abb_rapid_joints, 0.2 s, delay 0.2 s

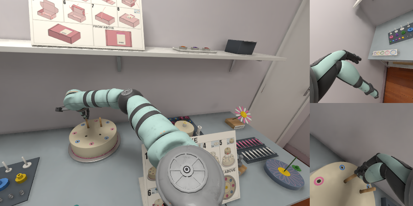R joints 82 60 -89 54 84 -73 102, 642 -486 167, 5 -4 -100, 54 -84 6, 0, tips 13 43 100, 21 44 106, 5 44 105. L joints 14 131 17 98 147 -85 47, 402 370 508, 1 0 -100, -100 0 -1, 81, tips 13 10 103, 18 -89 104, 3 -90 105. Torso joints 283. Base. Head -66 27. Camera 68 -76 619, 33 -82 -47, -91 -41 8
T_ROB_R: MoveAbsJ [82.3,60.2,-89.5,53.5,83.9,-73.1,101.7], vmax, fine, tool0;
T_ROB_R: g_MoveTo 0.0;
T_ROB_R: Set_thumb [13.0,43.4,100.2];
T_ROB_R: Set_index [20.6,44.3,106.2];
T_ROB_R: Set_middle [4.5,43.9,105.3];
T_ROB_L: MoveAbsJ [14.2,131.0,17.4,98.3,146.5,-84.6,47.4], vmax, fine, tool0;
T_ROB_L: g_MoveTo 80.6;
T_ROB_L: Set_thumb [12.7,10.3,103.3];
T_ROB_L: Set_index [17.8,-89.1,104.3];
T_ROB_L: Set_middle [3.4,-89.5,105.2];
Set_torso [282.8];
Set_base [0.0,0.0,0.0];
Set_head [-65.9,26.8];

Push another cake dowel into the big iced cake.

T_ROB_R: MoveAbsJ [80.4,58.2,-89.6,50.2,83.8,-71.0,99.8], vmax, fine, tool0;
T_ROB_R: g_MoveTo 0.3;
T_ROB_R: Set_thumb [13.0,42.0,101.5];
T_ROB_R: Set_index [18.5,37.7,104.2];
T_ROB_R: Set_middle [4.5,39.7,103.5];
T_ROB_L: MoveAbsJ [12.4,132.5,18.5,97.4,147.2,-83.8,46.8], vmax, fine, tool0;
Set_torso [281.5];
Set_head [-65.8,26.8];
